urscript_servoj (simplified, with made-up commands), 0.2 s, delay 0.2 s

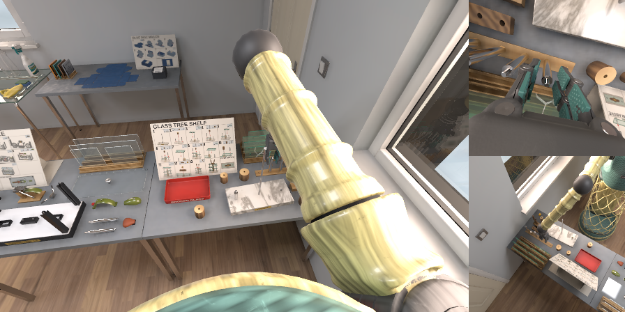R joints 107 4 -29 83 49 -36 -40, 769 -510 101, 0 0 -100, 26 96 0, 35. Torso joints 811. Base. Head -23 45. Camera 127 -33 894, 65 -27 -71, -38 -92 0
servoj([1.8602, 0.0714, -0.5038, 1.4468, 0.8525, -0.6361, -0.7011])
rq_move(175)
set_torso([0.811])
set_base([0.000, 0.000, 0.0000])
set_head([-0.3943, 0.7820])

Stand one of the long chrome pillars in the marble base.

servoj([1.8430, 0.0795, -0.4927, 1.4379, 0.8615, -0.6160, -0.7092])
set_torso([0.810])
set_base([0.000, 0.000, -0.0002])
set_head([-0.3919, 0.7816])
